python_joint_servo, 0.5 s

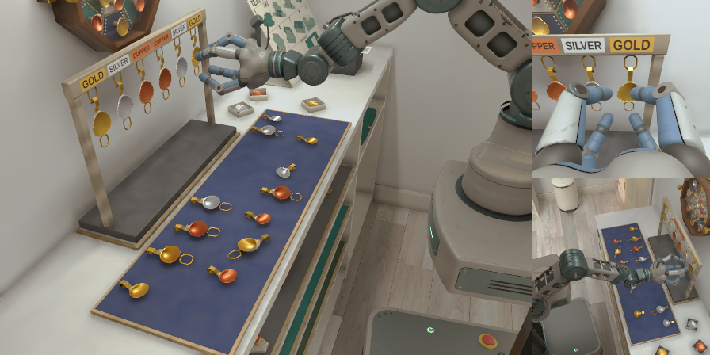R joints 108 -104 45 92 0 -41 136, 699 -215 228, 99 -8 -9, -12 -69 -71, 48, tips 0 -33 158, 33 0 157, 0 33 157, -34 0 158. Torso joints 514. Base. Camera 287 772 631, 22 -79 -57, -97 -26 -2
arm.servo_j([1.889, -1.807, 0.783, 1.600, 0.004, -0.721, 2.369])
arm.gripper.move(0.048)
arm.move_thumb(0.000, -0.033, 0.158)
arm.move_index(0.033, 0.000, 0.157)
arm.move_middle(0.000, 0.033, 0.157)
arm.move_ring(-0.034, 0.000, 0.158)
torso.move(0.514)
base.move(0.000, 0.000, 0.000)

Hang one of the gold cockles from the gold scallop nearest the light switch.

arm.servo_j([1.737, -2.031, 0.610, 1.632, 0.354, -0.113, 2.599])
arm.move_index(0.034, 0.000, 0.157)
arm.move_middle(0.000, 0.034, 0.157)
torso.move(0.512)
